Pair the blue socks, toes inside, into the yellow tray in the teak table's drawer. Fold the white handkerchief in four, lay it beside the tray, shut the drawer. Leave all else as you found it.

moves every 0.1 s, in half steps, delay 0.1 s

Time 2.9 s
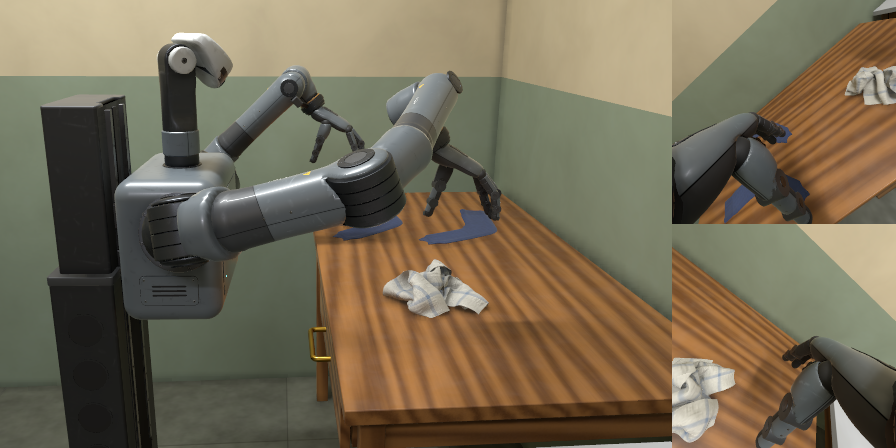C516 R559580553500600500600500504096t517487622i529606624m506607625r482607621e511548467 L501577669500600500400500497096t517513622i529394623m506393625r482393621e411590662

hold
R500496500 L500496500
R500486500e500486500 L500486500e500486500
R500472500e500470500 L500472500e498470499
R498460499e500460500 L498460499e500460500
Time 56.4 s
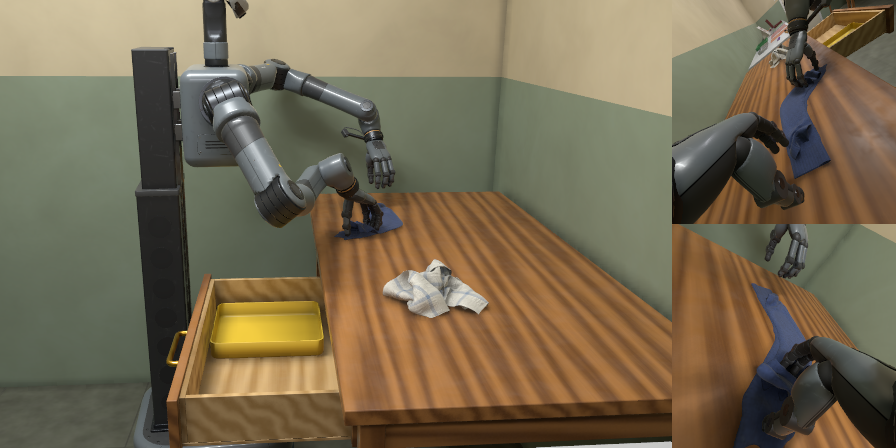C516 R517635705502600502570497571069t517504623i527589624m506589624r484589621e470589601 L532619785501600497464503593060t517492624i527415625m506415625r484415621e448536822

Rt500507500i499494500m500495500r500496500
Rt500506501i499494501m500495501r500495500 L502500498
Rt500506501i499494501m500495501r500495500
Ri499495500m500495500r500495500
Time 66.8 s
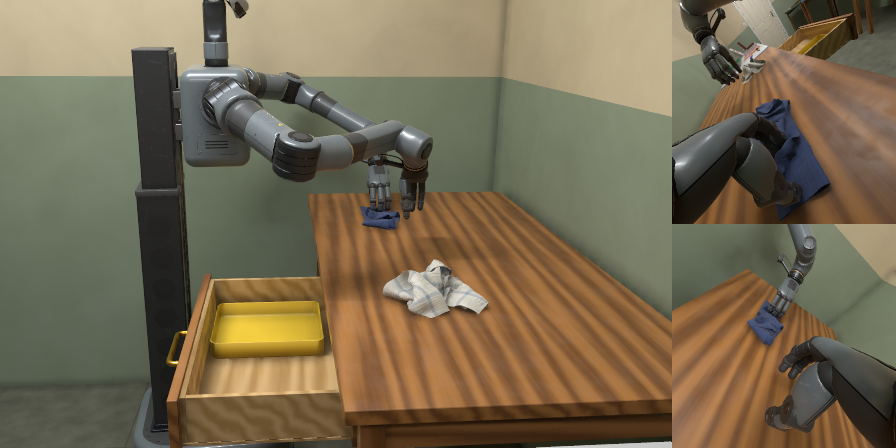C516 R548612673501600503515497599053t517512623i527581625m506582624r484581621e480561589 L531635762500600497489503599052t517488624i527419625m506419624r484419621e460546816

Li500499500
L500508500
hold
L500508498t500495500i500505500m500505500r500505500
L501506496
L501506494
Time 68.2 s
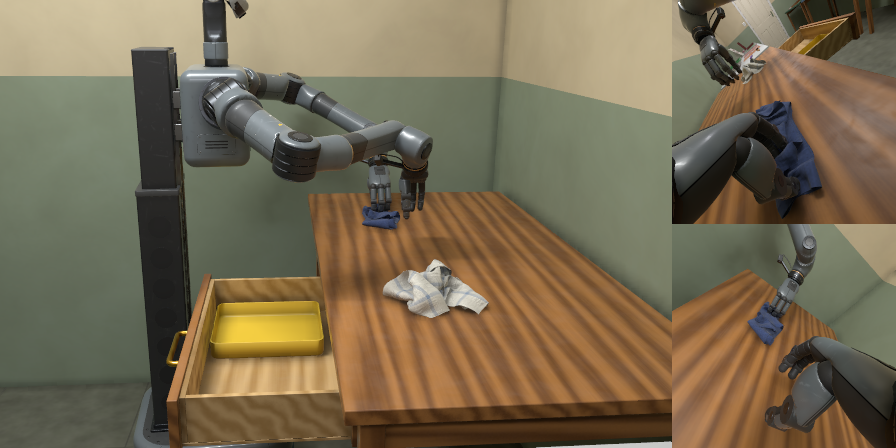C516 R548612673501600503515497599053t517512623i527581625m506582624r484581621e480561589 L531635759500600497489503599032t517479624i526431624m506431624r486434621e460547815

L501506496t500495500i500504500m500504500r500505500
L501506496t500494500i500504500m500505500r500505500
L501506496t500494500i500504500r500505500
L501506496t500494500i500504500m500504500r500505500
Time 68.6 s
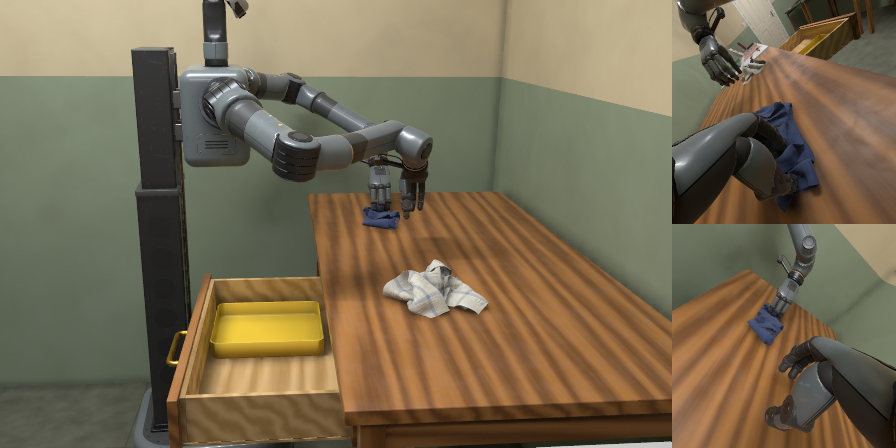C516 R548612673501600503515497599053t517512623i527581625m506582624r484581621e480561589 L531635758500600497489503599022t516474624i525436624m506436624r486440621e461547815

L501506496t500494500i500504500m500505500r500505500
L499506496t500494499i500504500r500505500
L499506496t501493499i500504500m500505500r500505500
L501506496t501493499i500504500m500505500r500505500
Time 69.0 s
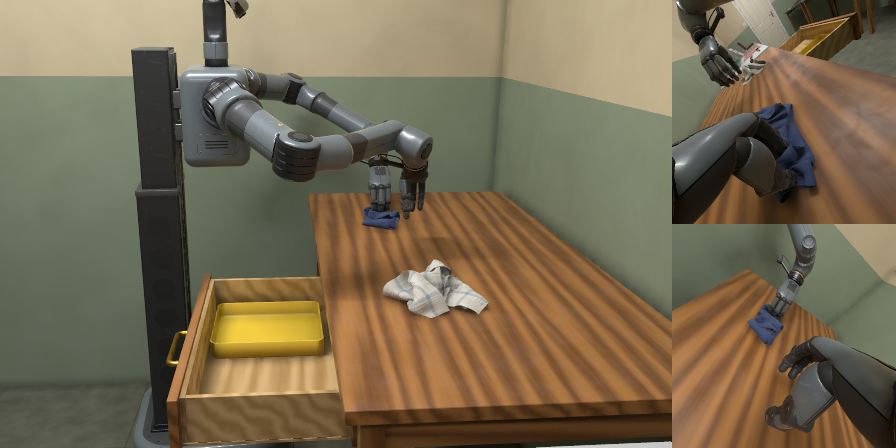C516 R548612673501600503515497599053t517512623i527581625m506582624r484581621e480561589 L531635757500600497489503599012t516469624i525440624m506441624r487445621e461547814

L501506496i500504500m500505500r500505500
L500506498t500495500i500505500m500505500r500505500
Lt500499500i500505500m500505500r500504500
Li499506500m500506500
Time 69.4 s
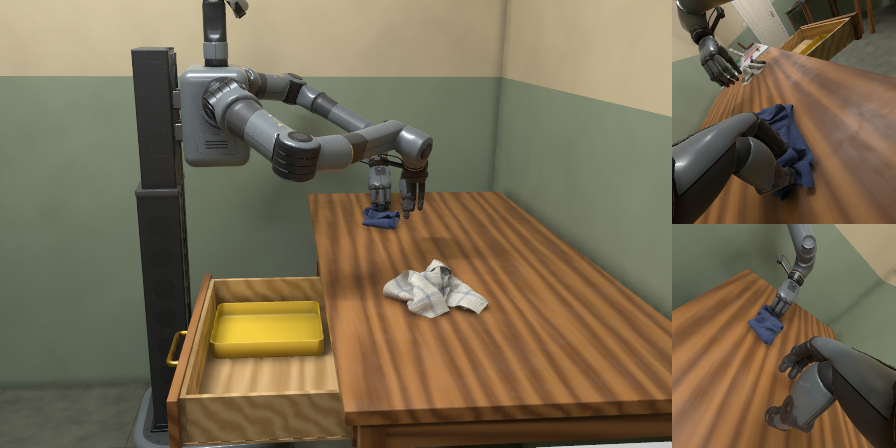C516 R548612673501600503515497599053t517512623i527581625m506582624r484581621e480561589 L531635756500600497489503599008t516468624i524444625m506445625r487451621e461547814

Li499506499m500501499
Li499507499m500500499
Lt501489497i500505498m500503498
Lt502478493i499511495m500507497
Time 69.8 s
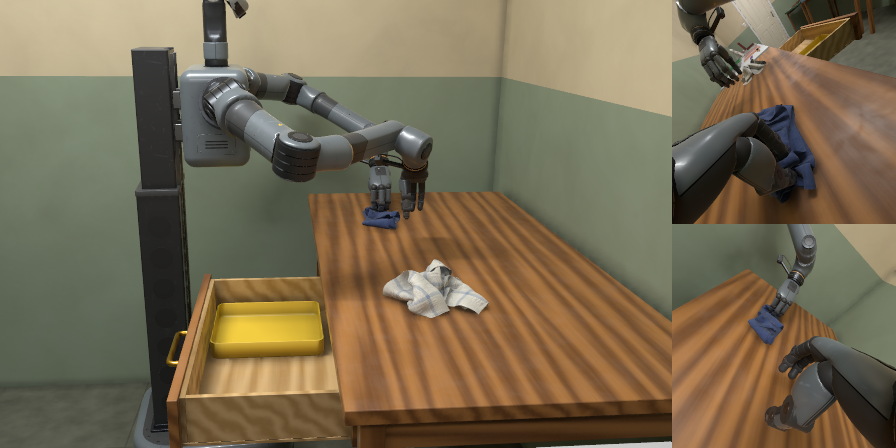C516 R548612673501600503515497599053t517512623i527581625m506582624r484581621e480561589 L531635756500600497489503599007t516470624i524447626m506446624r487452621e461547814

Lt504468487i499517492m500510496
L498500498t505465485i499517491m500510496e504490499
L499480492502500500500m500510496
L498460484504502501500i499516491
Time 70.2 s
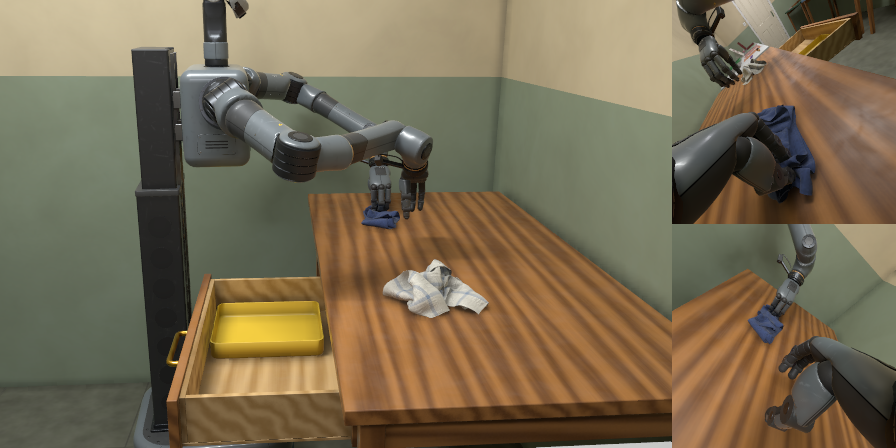C516 R548612673500600503515497599053t517512623i527581625m506582624r484581621e480561589 L531633755500600497489503599001t515466624i524449625m506448625r487452621e462545814

L498448473506504499500
L500446462510508500500
L499446451514510502500
L500452445516512502500
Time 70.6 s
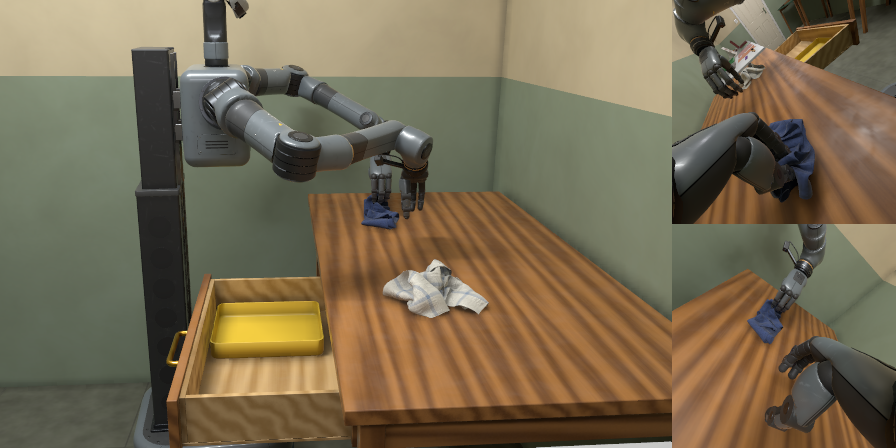C516 R548612673501600503515497599053t517512623i527581625m506582624r484581621e480561589 L531622747500600505494495600001t515465623i524448625m506447625r487452621e465539813

L499466443516512500500e539476470
L499482439518512501500e544482462
L497502437520510501500e547488455
L499518437518508501500
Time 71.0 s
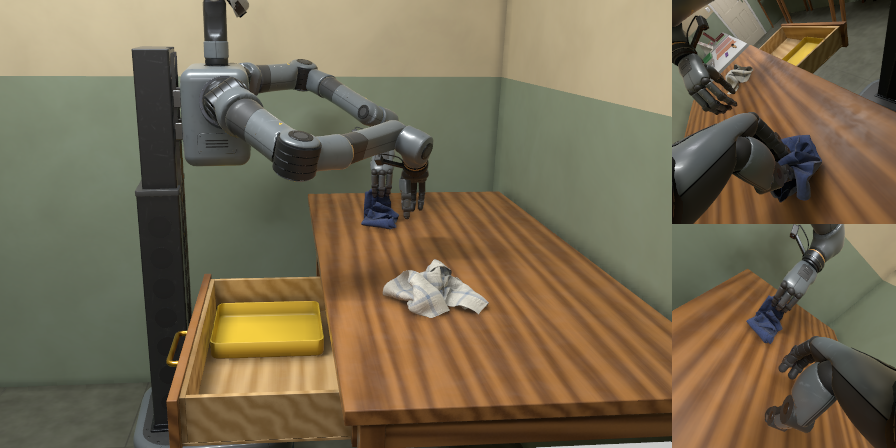C516 R548612673501600503515497599053t517512623i527581625m506582624r484581621e480561590 L531618734500598519503481598001t515465623i524448625m506447625r487452621e474534804

L498528445516506500500
L499534455514504500500
L499540465512502500500
L498536475508500499500
